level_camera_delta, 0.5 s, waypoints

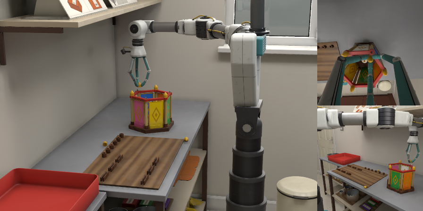R -108 581 2513, 1 100 -2, 73 1 68, 14, tips 0 -12 199, 11 7 199, -12 8 199. Base. Camera 793, 0 27 96, 100 1 0

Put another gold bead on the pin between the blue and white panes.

R493506510502500501486t500507498i489493496m511494496 B500500500
